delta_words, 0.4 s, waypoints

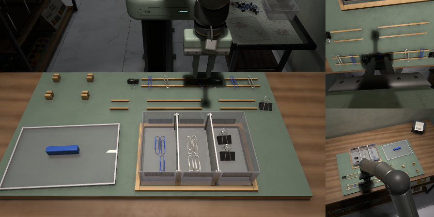R 105 447 500, 0 100 -1, -100 0 0, 25. Camera 519, 0 77 64, 100 0 0

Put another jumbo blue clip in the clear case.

R right 1 down 12 away 9 tipaway 0
